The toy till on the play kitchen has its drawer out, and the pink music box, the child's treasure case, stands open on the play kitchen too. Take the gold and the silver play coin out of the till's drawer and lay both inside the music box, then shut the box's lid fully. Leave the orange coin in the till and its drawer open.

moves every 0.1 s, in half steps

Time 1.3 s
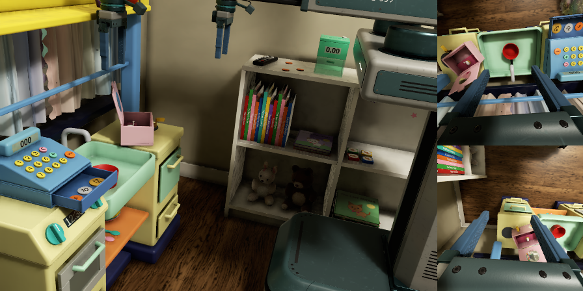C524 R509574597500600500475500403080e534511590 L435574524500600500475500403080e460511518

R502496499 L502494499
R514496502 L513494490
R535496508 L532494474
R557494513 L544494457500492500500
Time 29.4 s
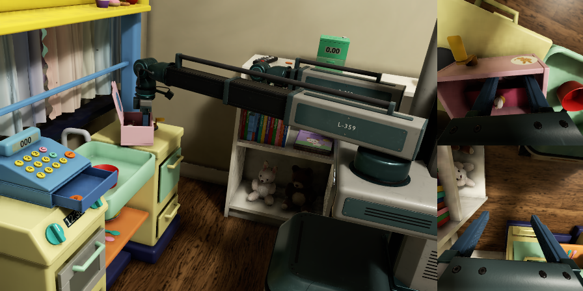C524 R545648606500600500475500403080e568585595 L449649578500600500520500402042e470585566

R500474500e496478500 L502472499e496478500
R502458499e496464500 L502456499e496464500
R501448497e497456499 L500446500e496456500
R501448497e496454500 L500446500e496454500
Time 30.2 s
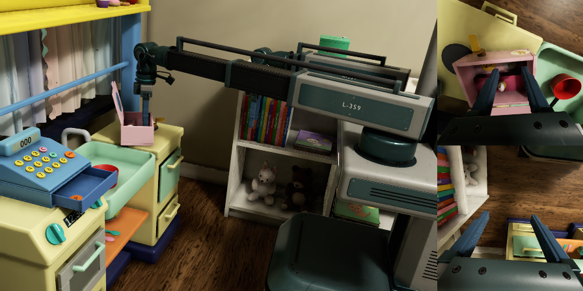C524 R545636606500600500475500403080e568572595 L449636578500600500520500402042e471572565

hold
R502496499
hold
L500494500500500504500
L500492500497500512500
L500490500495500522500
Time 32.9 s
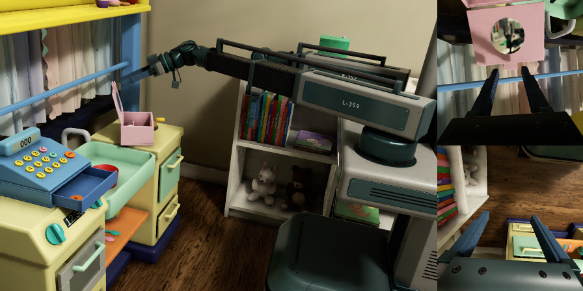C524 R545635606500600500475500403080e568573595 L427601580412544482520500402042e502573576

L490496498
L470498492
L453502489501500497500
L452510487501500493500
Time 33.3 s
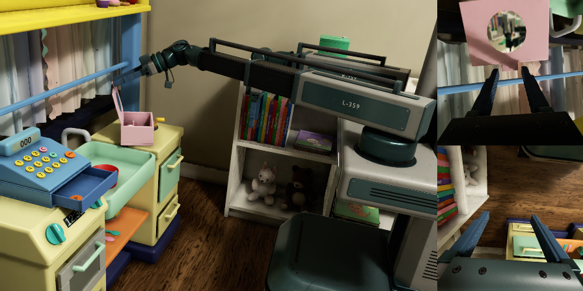C524 R545635606500600500475500403080e568573595 L420602579413546482520500402042e496573575

L461516492502500490500
L472516493502500490500
L487512495503500492500
L504506500502500495500
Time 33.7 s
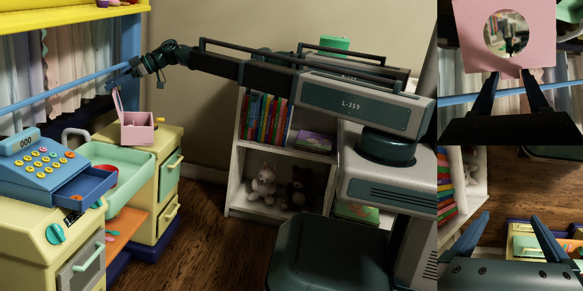C524 R545636606500600500475500403080e568573595 L415606578416552483520500402042e488573574

L520498504
L534492506
L548494508
L558500510
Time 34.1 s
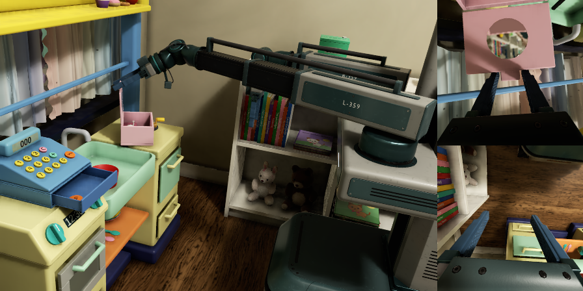C524 R545635606500600500475500403080e568572595 L423605579416552483520500402042e494572575

R500498500 L565510511501500493500
L569518514501500488500
L568526512503500483500
L563534512505500478500
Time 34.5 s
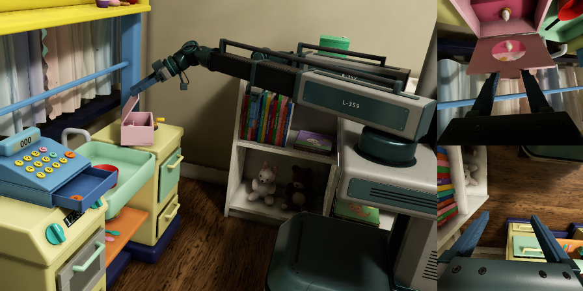C524 R545636606500600500475500403080e568573595 L437611582422560484520500402042e504573576

L555542509505500473500
L543544506506500471500
L531544505508500470500
L521540503508500470500
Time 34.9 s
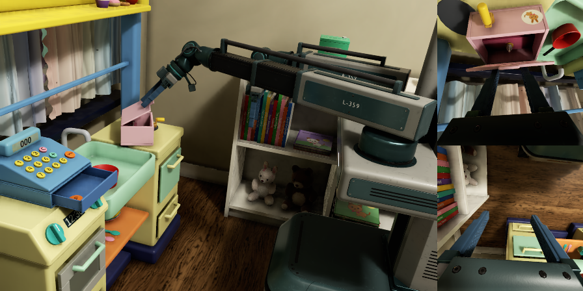C524 R545635606500600500475500403080e568573595 L445621584436576487520500402042e505573576

L514534502506500471500
L510530502505500473500
L507524501504500476500
L504518498504500480500
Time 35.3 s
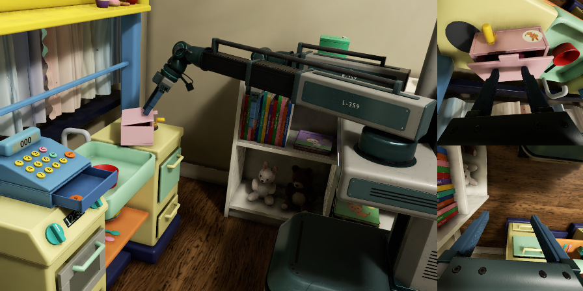C524 R545635606500600500475500403080e568573595 L447627584451587490520500402042e498573575

L502512499503500483500
L502510499504500485500
L502508499503500488500
L499504498502500490500
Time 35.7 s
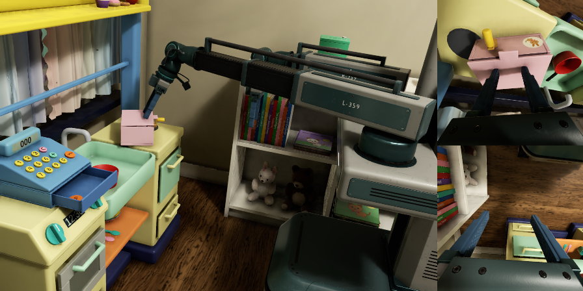C524 R545635606500600500475500403080e568573595 L447630584461592492520500402042e492573575

L499502498501500493500
hold
hold
hold
L504488500500500509500
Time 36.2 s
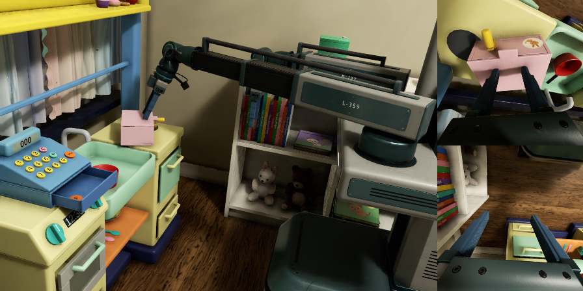C524 R545635606500600500475500403080e568573595 L447631584463593492520500402042e490573574

L512480497497500517538
L533474491494500520500
L554474488496500520500
L577482485499500512500
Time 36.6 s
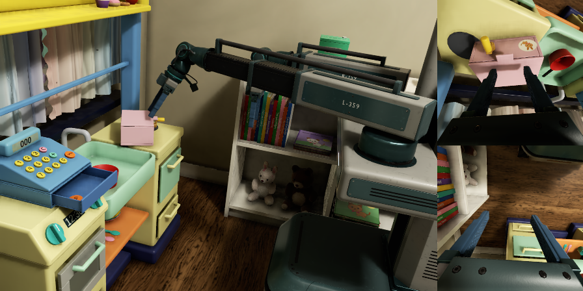C524 R545635606500600500475500403080e568573595 L454627583451587490520500402058e504573574

L590494484501500502500
L595504486502500490500
L592512485502500486500
L576510488502500486500
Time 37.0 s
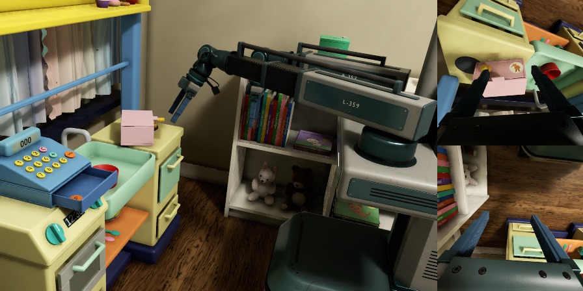C524 R545635606500600500475500403080e568573595 L473628580455589491520500402080e520573569

L553506490501500488500
L527502496
L509498500501500497500
hold
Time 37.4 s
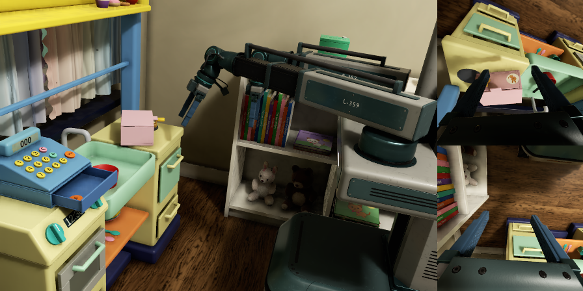C524 R545635606500600500475500403080e568573595 L480630579459591491520500402080e524573567

hold
L501496497
hold
hold
hold
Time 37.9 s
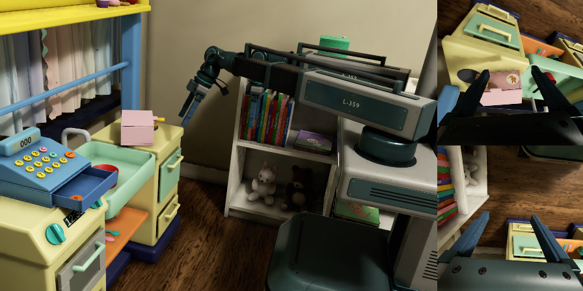C524 R545635606500600500475500403080e568573595 L480630579459591491520500402080e524573567

hold
hold
hold
hold
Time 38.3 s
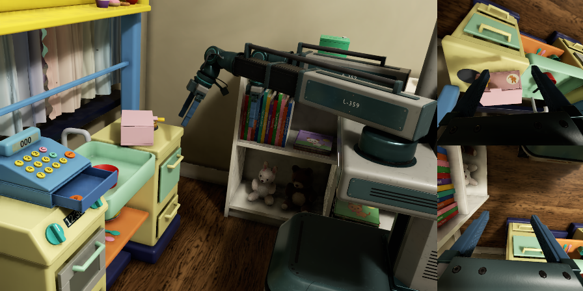C524 R545635606500600500475500403080e568573595 L480630579459591491520500402080e524573567

hold
hold
hold
hold
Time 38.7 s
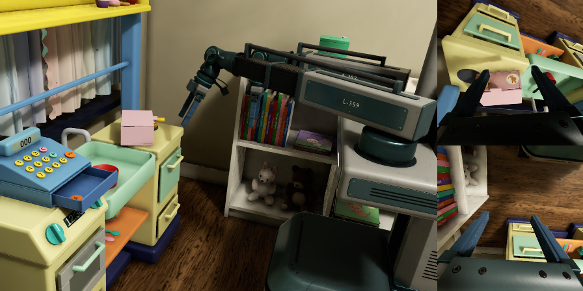C524 R545635606500600500475500403080e568573595 L480630579459591491520500402080e524573567

done
